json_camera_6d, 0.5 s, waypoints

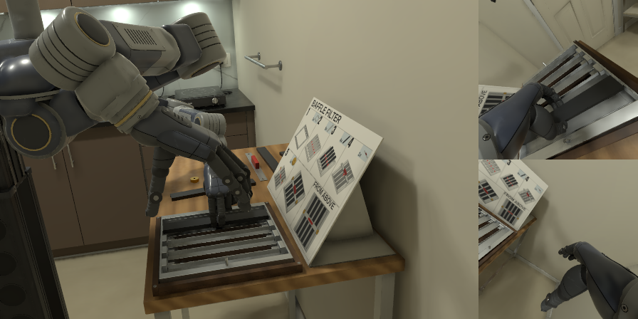R -56 56 542, 7 94 34, 98 -12 14, 96, tips 15 -12 123, 21 106 124, 4 106 125, -13 107 122, -28 104 102. L -56 146 1015, 6 94 34, -19 -33 93, 29, tips 14 -24 124, 24 -68 125, 6 -68 125, -11 -43 56, -22 -42 51. Base. Camera 1370, -7 -94 -34
{"right": {"position": [-0.056, 0.056, 0.542], "rotation": [-0.171, -0.324, 0.931, 0.983, -0.123, 0.137], "gripper": 0.096, "thumb": [0.015, -0.012, 0.123], "index": [0.021, 0.106, 0.124], "middle": [0.004, 0.106, 0.125], "ring": [-0.013, 0.107, 0.122], "little": [-0.028, 0.104, 0.102]}, "left": {"position": [-0.056, 0.146, 1.015], "rotation": [-0.980, 0.124, -0.156, -0.189, -0.327, 0.926], "gripper": 0.029, "thumb": [0.014, -0.024, 0.124], "index": [0.024, -0.068, 0.125], "middle": [0.006, -0.068, 0.125], "ring": [-0.011, -0.043, 0.056], "little": [-0.022, -0.042, 0.051]}, "base": [0.000, 0.000, 0.000]}

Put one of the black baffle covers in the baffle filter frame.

{"right": {"position": [-0.056, 0.057, 0.542], "rotation": [-0.171, -0.322, 0.931, 0.983, -0.123, 0.137], "gripper": 0.096, "thumb": [0.015, -0.012, 0.123], "index": [0.021, 0.106, 0.124], "middle": [0.004, 0.106, 0.125], "ring": [-0.013, 0.107, 0.122], "little": [-0.028, 0.104, 0.102]}, "left": {"position": [-0.056, 0.147, 1.015], "rotation": [-0.980, 0.124, -0.155, -0.188, -0.324, 0.927], "gripper": 0.034, "thumb": [0.014, -0.022, 0.124], "index": [0.024, -0.069, 0.125], "middle": [0.007, -0.070, 0.125], "ring": [-0.010, -0.043, 0.056], "little": [-0.021, -0.041, 0.051]}, "base": [0.000, 0.000, 0.000]}
